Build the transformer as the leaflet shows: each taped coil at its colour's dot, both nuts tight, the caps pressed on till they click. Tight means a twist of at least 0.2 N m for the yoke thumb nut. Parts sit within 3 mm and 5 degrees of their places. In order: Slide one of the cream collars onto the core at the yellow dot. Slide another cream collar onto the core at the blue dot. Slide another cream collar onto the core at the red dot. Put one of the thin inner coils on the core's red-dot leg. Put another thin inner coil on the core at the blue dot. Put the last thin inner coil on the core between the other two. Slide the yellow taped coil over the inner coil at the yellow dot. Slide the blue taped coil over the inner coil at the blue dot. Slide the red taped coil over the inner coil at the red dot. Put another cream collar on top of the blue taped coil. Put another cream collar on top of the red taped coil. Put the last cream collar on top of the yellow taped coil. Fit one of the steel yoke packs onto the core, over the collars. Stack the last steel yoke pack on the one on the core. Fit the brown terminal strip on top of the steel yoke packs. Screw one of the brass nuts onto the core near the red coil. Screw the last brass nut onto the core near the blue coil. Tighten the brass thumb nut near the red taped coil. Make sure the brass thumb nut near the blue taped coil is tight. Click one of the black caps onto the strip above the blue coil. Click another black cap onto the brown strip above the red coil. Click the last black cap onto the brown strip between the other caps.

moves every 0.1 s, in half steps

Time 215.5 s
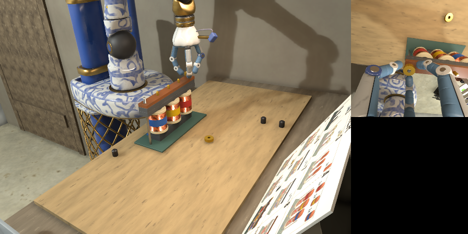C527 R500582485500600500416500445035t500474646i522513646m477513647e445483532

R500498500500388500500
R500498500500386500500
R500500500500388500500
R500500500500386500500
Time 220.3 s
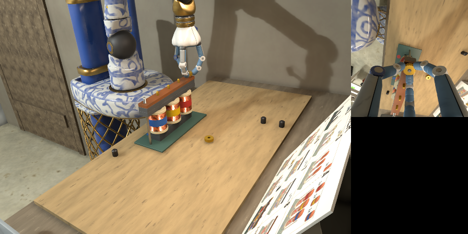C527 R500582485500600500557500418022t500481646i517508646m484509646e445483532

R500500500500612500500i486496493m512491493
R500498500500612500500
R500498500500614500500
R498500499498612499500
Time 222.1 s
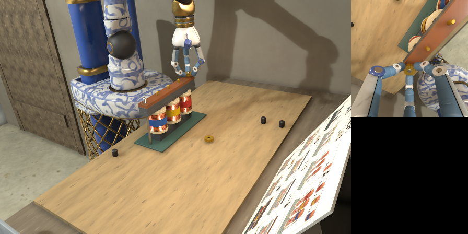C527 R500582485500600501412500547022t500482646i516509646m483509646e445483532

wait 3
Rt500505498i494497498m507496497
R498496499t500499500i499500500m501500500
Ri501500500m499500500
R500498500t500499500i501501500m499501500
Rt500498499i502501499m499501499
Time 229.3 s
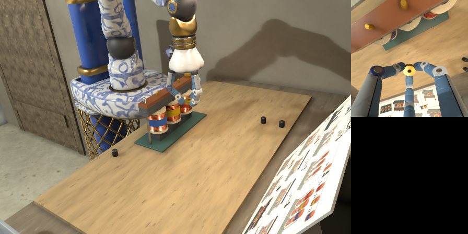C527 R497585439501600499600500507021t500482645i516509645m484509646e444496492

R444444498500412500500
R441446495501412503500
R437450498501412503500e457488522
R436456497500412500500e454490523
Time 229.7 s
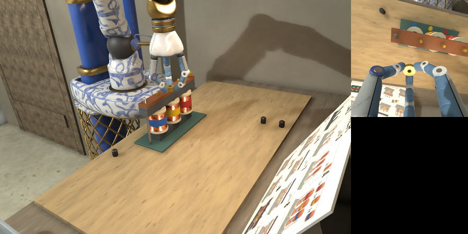C527 R485574439500600499575500566021t500482645i516509645m484509646e435493498

R431464496500414500500e456492524
R435478498502418501500
R442494498502428501500
R461518498500456500500
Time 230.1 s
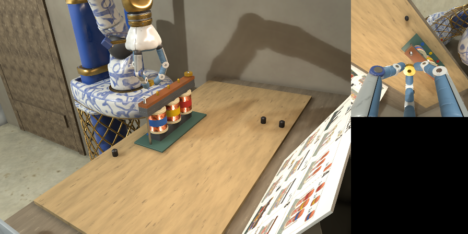C527 R473570438501600500533500594021t500482645i516509645m484509646e426491503

R481532500
R494526501
R498512499
R500502500
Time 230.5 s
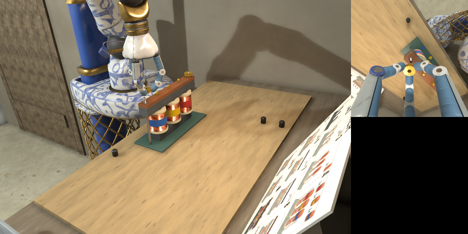C527 R470575438501600500526500596021t500482645i516509645m484509646e424492502

hold
hold
hold
R497502501
R493504500
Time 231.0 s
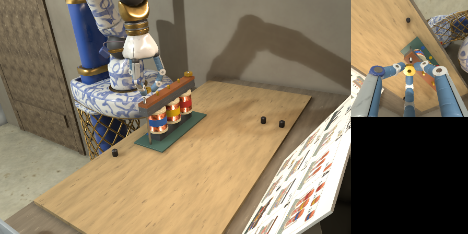C527 R470575438501600500527500596021t500482645i516509645m484509646e424492502

R490504501
R490504501
R493508500
R494510501
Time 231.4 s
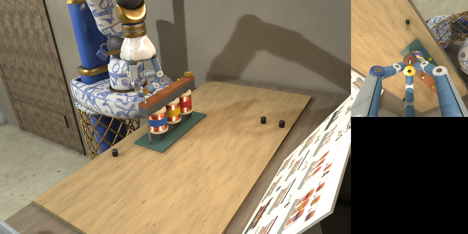C527 R468577438501600500527500596021t500482645i516509645m484509646e424492503

R496510500
R498510499
R500512500
R500512500
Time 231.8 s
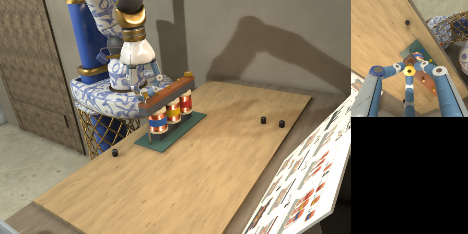C527 R468579438501600500527500596021t500482645i516509645m484509645e423492502

R499512502
R500512500
hold
R500502500
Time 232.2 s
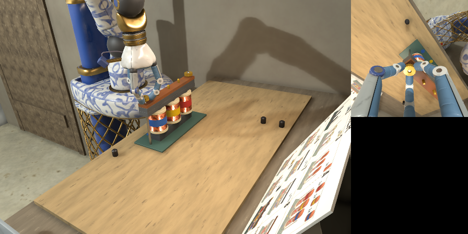C527 R468581439501600500527500596021t500482645i516510645m484509645e423493501

hold
hold
R498500499
hold
hold
R497502498
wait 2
R498502499500544500500t500516492i481487488m521488488
R498502499500586500500t500514494i483489490m518489490
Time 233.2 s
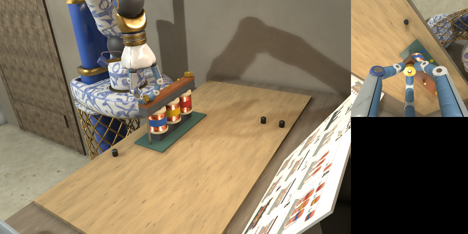C527 R468582438501600500538500593021t500482645i516510645m484510646e424492502

R498502499502604501500t500512495i484490492m516490491
R498502499502608501500t500511495i485491492m515490492
R498502499500608500500t500510495i486491493m514491492
R498502499500608500500i487491493e517494506
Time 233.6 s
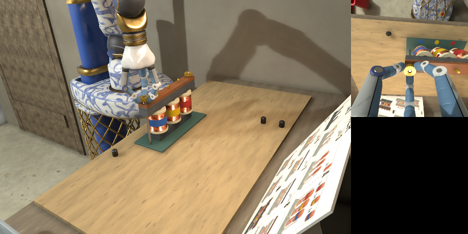C527 R468582438500600499592500540021t500482646i516510646m484510646e430490505

R498502499500608500500i487492493m513491493
R498502499500610500500t500509496
R498502499500610500500m512491493
R498502499500610500500
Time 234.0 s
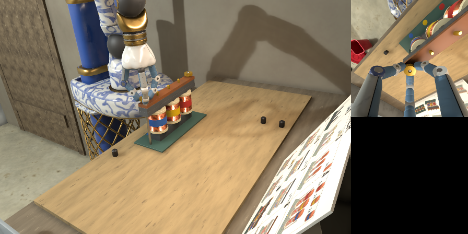C527 R468582438500600499593500463021t500482645i517510646m485510646e434489506

R498502499500606500500
R498502499500606500500i486493493m510491494
R498502499500608500500e507502500
R498502499500610500500
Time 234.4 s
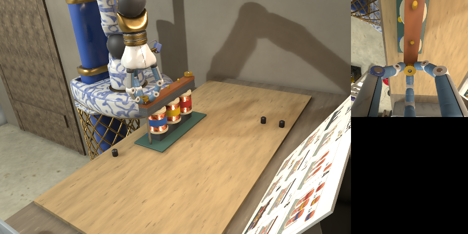C527 R468582438499600500539500408021t500481646i517509646m485510645e437489507

R498502499500608500500
R498502499500608500500
R498502499500608500500
R498502499500608500500
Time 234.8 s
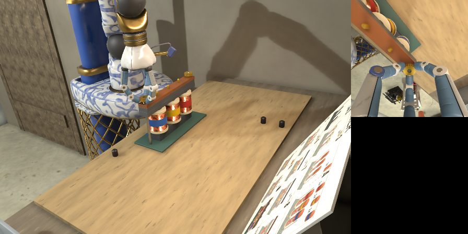C527 R468582438500600500472500404022t500481646i517509646m484509645e439489508

R498502499500608500500i487495494m510493495
R498502499500608500500
R498502499500608500500
R498502499500608500500e504498500
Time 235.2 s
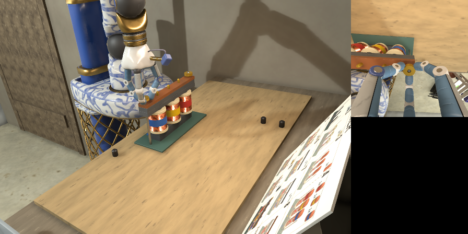C527 R468582438500600501408501460022t500481646i516509645m484509646e442488508

R498502499499610502500
R498504499499608502500
R498502499500608500500
R498502499500608500500i490494495m512494494
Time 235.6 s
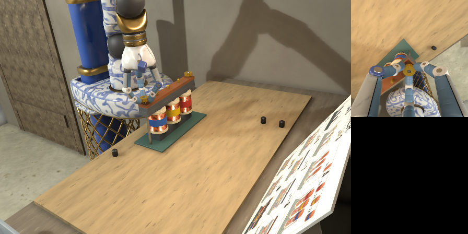C527 R468582438501600500407500538022t500481646i515510645m483508646e443488509

R498502499500608500500
R498502499499600502500
R498502499499564502500
R498502499500524500500
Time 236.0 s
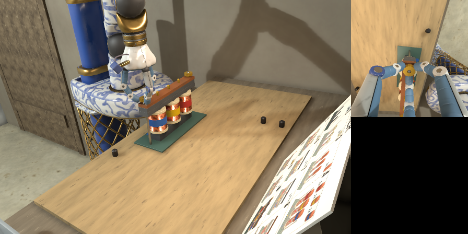C527 R468582438500600500450500587022t500481646i515510645m483509646e445488510

hold
hold
R498498499t500505498i495496498m507496497
R501496498500490500500t500499500i499500500m501500500
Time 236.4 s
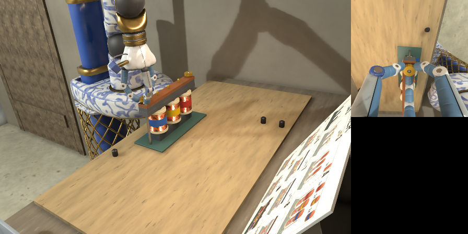C527 R468581438501600500451500587022t500481646i516510646m482509646e445488510

R501496498500452500500i501500500m499500500e491502496
R500496500500412500500t500498500i501500500m499501500
R498498499500392500500t500498500i502500499m499501499
R500500500500386500500t500497499i502501499m499502499
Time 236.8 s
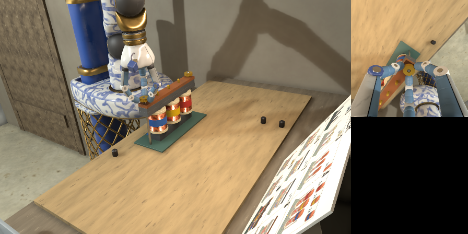C527 R468581438500600500409500541027t500478646i517511645m480510646e443488509

R500500500500386500500t500497500i503502500m497502500
R500500500500388500500m498501500
R500500500500388500500t500498501i503501501m498501501
R500500500500388500500i503501501
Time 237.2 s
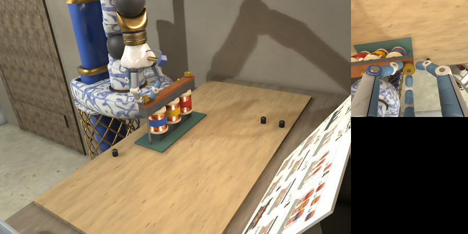C527 R468581438500600500409500460033t500475646i520513646m478512646e442488509

R500500500500388500500t500498500m499501500e485502493
R500500500500388500500t500499500
R500500500500386500500t500499500i501500500m500501500
R502500501500386500500i501500500
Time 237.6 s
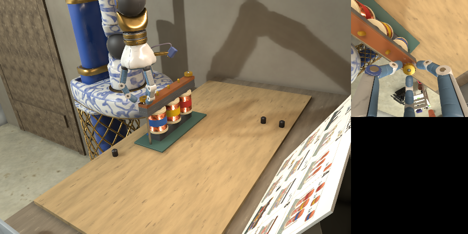C527 R468581438500600500469500405036t500474646i522513646m477513646e439488508

R500500500502388501500
R498500499502388501500
R500500500500390500500
R500498500500386500500
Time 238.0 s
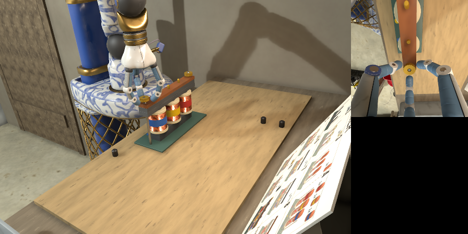C527 R468581438499600500548500412036t500474646i523513646m477513647e438489507

R500498500500386500500e481502493
R500500500500386500500
R500500500500388500500
R502500501500388500500
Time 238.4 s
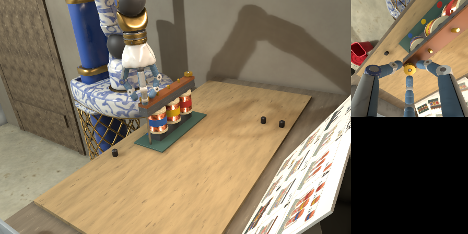C527 R468581438500600499597500477036t500474646i523513646m477513647e434489506

R500500500500388500500
R500500500500388500500
R500498500500386500500e474508488
R500498500500386500500
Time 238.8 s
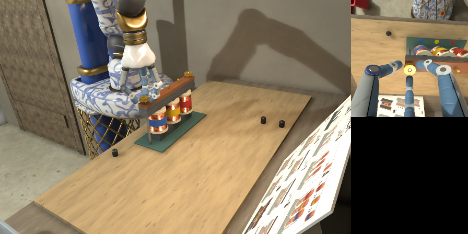C527 R468581438500600500582500557036t500474646i523513646m477513647e430490504

R498500499500386500500
R500500500500388500500
R500500500500388500500
R499500502500394500500e468516484
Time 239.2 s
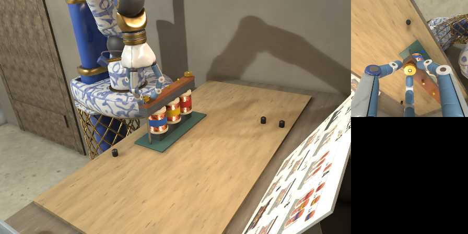C527 R468581438500600500523500597036t500474646i523513646m477513647e424492501

R500500500498434499500
hold
hold
hold
hold
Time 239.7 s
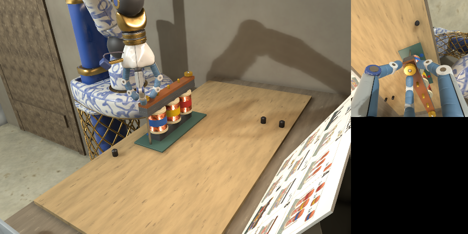C527 R468581438501600500494500600036t500474646i523513646m477513647e421494500

hold
hold
R502498501
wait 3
Rt500502500i498499500m502499500
R500500500500502500500t500504500i496498500m504497500
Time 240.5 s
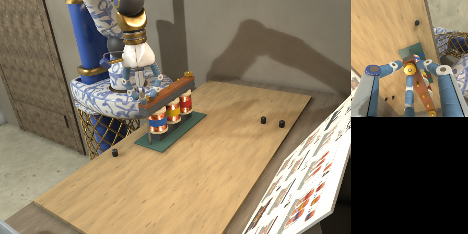C527 R468581438501600500494500600036t500474646i522513646m478513647e422494501

R500500500500504500500t500504500
R500500500500506500500t500504500i496498500m504497500
R500500500500508500500t500504500i496498500m505498500
R500500500500518500500t500504500i496497500m505498500
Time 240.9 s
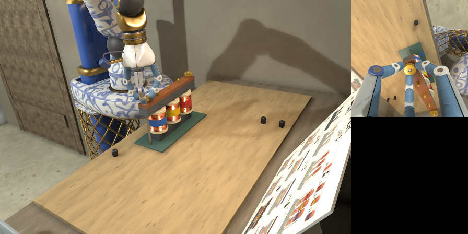C527 R468581438501600500499500600026t500479646i518511647m482510647e422493501

R500500500502552501500t500504500i501500500m501500500
R500500500502590501500t500501500i497499499m503498499
R500500500500608500500t500505498i491496496m508494496
R499500502500610500500t500509496i485493493m513491493
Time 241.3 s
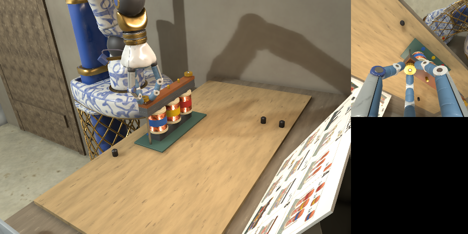C527 R468581438500600500552500585023t500481647i518510647m484510647e427491503

R499500502500612500500t500510495i484493492m514491492
R500500500500610500500
R500498500500610500500t500510495e516496505
R500500500502612501500i486493493
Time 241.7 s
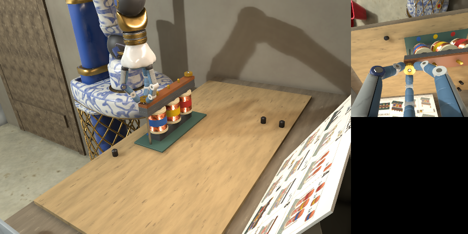C527 R468581438500600499598500520022t500481646i517509646m484509647e432490505

R500500500502612501500
R502498501500612500500
R500498500500612500500
R500500500500610500500
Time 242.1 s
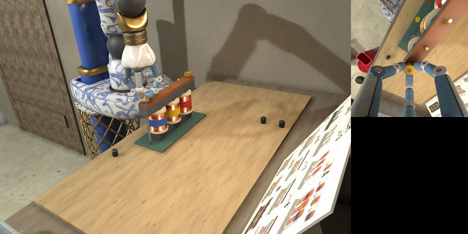C527 R468581439500600500581500442022t500481646i517509646m484509646e436489507

R500500500500612500500
R502498501500610500500
R500500500500612500500e506498502
R500500500500610500500
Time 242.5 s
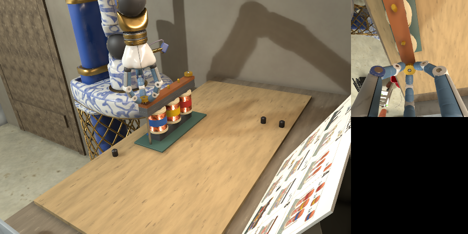C527 R468581439500600500512500401022t500481646i517509646m484509646e438489507

R500500500500610500500
R501500498500612500500
R501500498500612500500
R500500500500612500500
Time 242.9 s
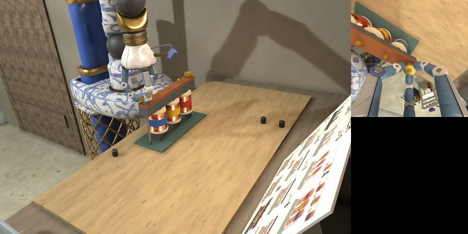C527 R468581439500600501444501417022t500481646i517509646m484509646e441488508

R500500500499610502500i487494494
R500500500499612502500
R500500500500612500500e503500502
R500500500500610500500
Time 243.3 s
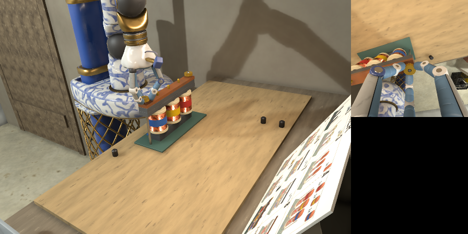C527 R468581439500600501400500495022t500481646i517509646m484509646e442488509

R500500500500612500500
R500500500499614502500
R500500500500612500500
R500500500500604500500
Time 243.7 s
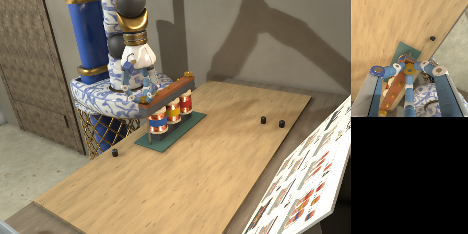C527 R468581439501600501428500569022t500481646i517509646m484509646e444488509

R500500500500566500500
R500500500499524502500
hold
R500500500500500500500
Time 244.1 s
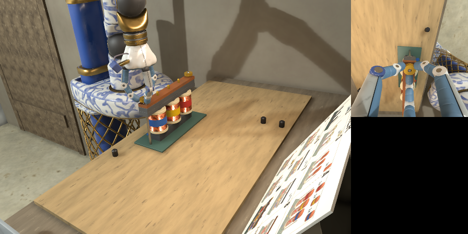C527 R468581439500600500452500588022t500481646i517509646m484509646e445488510

Rt500508497i489496495m510494495
Rt500503499i496498499m504498499
R500500500500490500500t500499500i501500500m499500500
R500500500500452500500t500499500i501500500m499501500
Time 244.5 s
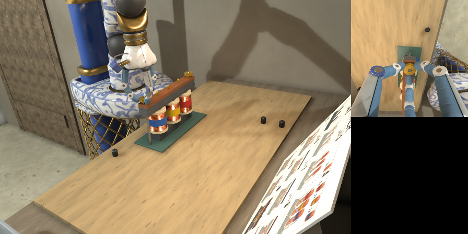C527 R468581439500600500451500587023t500481646i517510647m483509647e445488510

R500500500500412500500t500498500i502501500m499501500e488500497
R500500500500390500500t500498500m499501500
R498498499500386500500t500495500i504502500m495503500
R500498500500388500500
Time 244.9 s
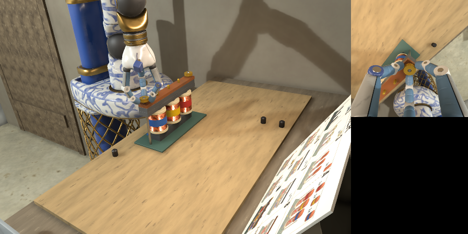C527 R468581439500600500405500530029t500477646i520511647m480511647e443488509

R500500500500388500500
R500500500500388500500
R500500500501388498500t500499500
R500500500501386498500
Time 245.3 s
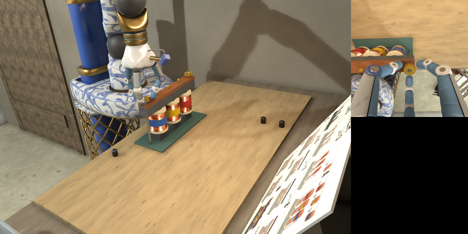C527 R468581439500600500413500450036t500474646i523513647m477513647e442488509

R500500500500386500500e485502493
R500500500500388500500
R498500499500390500500
R500500500500388500500
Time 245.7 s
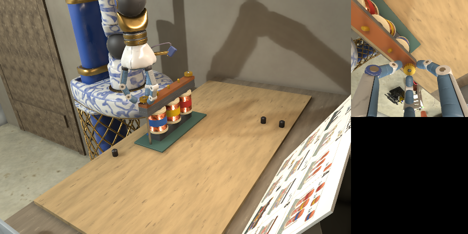C527 R468581438500600500479500402037t500474646i523513647m477513647e439488508

R500500500500388500500
R500498500500388500500
R500498500500386500500
R500500500500388500500e483504494
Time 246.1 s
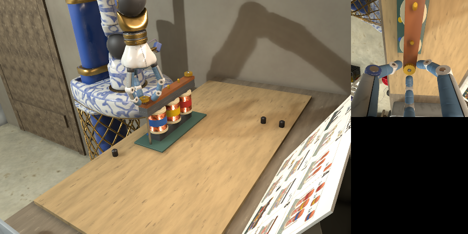C527 R468581439500600500558500419037t500474646i523513647m477513647e437489507

R500500500500388500500
R500500500500388500500
R500500500500388500500
R500500500500390500500
